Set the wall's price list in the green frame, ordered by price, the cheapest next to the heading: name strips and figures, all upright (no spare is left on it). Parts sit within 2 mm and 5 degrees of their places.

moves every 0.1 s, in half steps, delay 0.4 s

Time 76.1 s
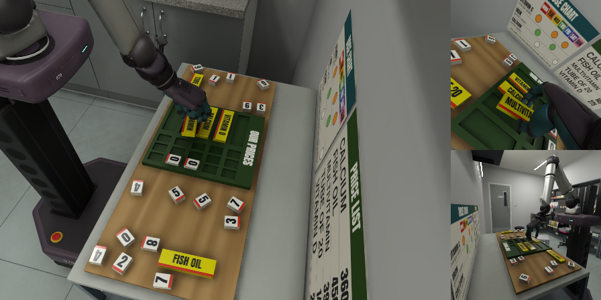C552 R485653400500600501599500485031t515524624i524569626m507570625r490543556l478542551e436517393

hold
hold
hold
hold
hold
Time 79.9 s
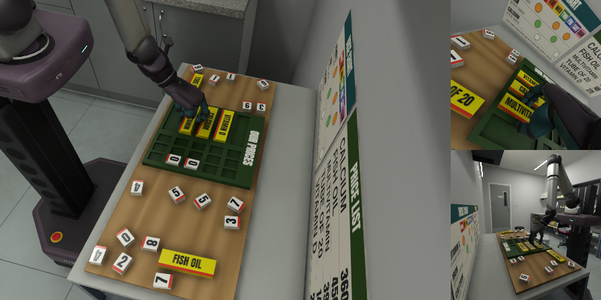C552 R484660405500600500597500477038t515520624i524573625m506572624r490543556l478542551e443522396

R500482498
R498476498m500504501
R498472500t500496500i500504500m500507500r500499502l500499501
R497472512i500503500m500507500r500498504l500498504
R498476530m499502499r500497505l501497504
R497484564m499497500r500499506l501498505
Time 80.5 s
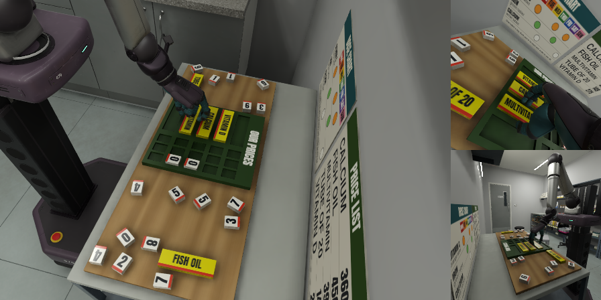C552 R485658405500600500597500477041t515520624i524575625m507576626r490543556l478542551e441520397

R497490596l501500503
R496496624m500497500r500500504l500500503
R497498638l500500503
R495504634500498500500r500500502l500500502
R496510618e508516573
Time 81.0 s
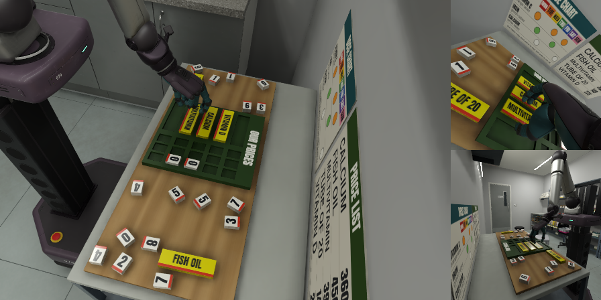C552 R484654413500600500597500477047t515516624i524578625m506579626r490541563l479539556e438517405

R496516588r500500501l500500501e515522551
R497520558
R496516530
R497508514
hold
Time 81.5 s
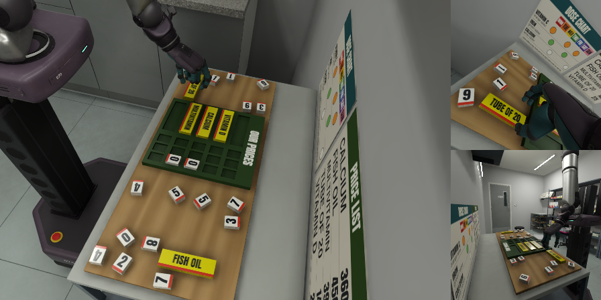C552 R484655438500600500597500478047t515516624i524578625m506578625r490541565l478539559e438519423

hold
hold
R498516498
R500530498
R498536498
R498530498
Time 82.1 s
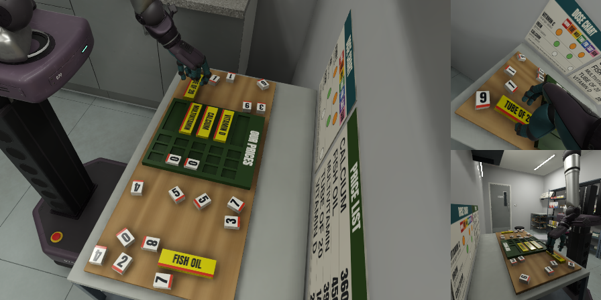C552 R484657442500600500597500478047t515516624i524578625m506578625r490540566l478539560e440521425

R496516498502502500500
hold
hold
R498500500500500500500t500506500i500494500m500494500
Rt500512500i500488500m500488500
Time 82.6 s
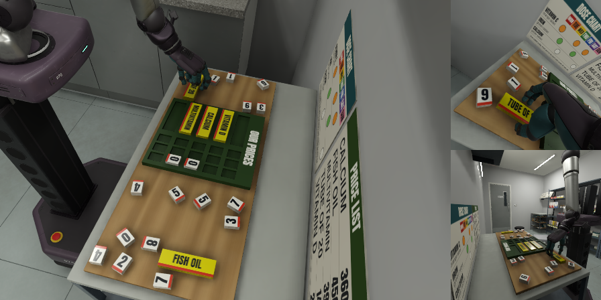C552 R484663442500600500597500478047t515516624i524578625m506578625r490540566l478539560e445526426

Rt500502500i500497500m500497500
Rt501506499i499497499m500497499r500500499l501500499
Rt501514497i499495499m500495498r500500497l501500497
Rt502522495i499490498m500490497
R498496498t501519495i499490498r500500497
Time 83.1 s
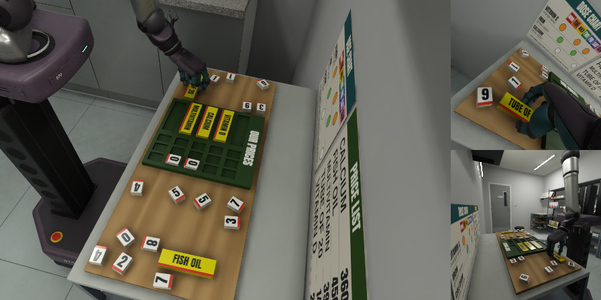C552 R484663442500600500597500477033t515522625i524571626m506571626r490540566l478539560e446526426

R498486498t501519495i499489498m499489497r500500497l501500498
R498472496l501501498
R507452488r500500497l501501498
R515438475r500500497l500500498
R535444450
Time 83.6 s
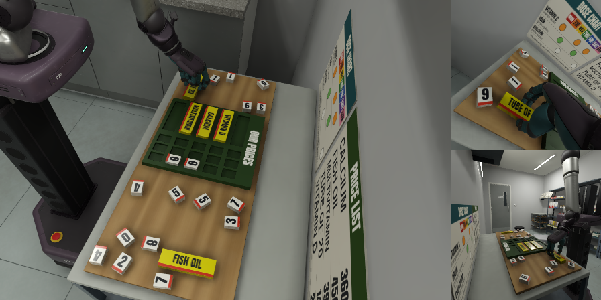C552 R484663442500600500597500477031t515525624i524570625m507571625r490540562l479539556e445526426

R554460427r499501497l500500498
R571480405
R581492394
R586496386r500501499l500501499
R586498382
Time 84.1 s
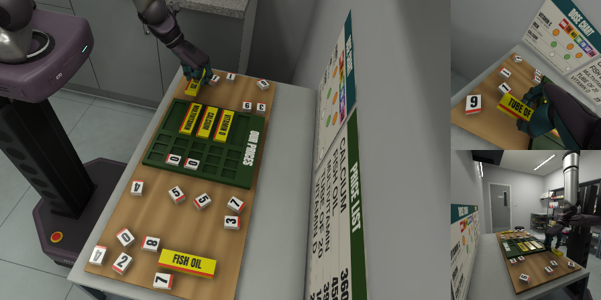C552 R489653436500600500597500477031t515524624i524570626m506570625r491540558l479540553e438518421

R586498382
R586498384r500501499l500501499
R577502394
R567506409
R547512432
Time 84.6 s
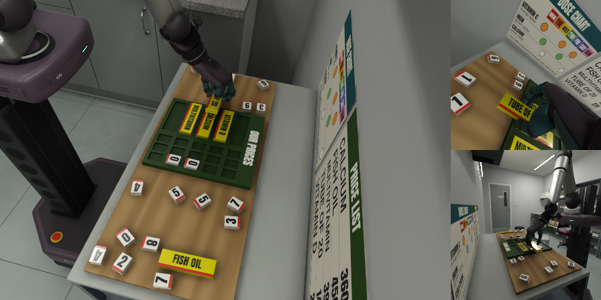C552 R505652417499600500597501477031t515524624i524570626m506570625r490542557l479541552e441520412

R532514454
R517514475
R507512488
hold
hold
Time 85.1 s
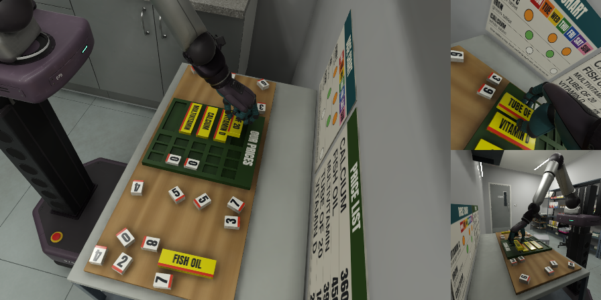C552 R519654398499600500597501477031t515524624i524570626m506570625r490542556l478542551e447525403

hold
hold
R498504500502498498500
R498510500
R498514498
R498516498
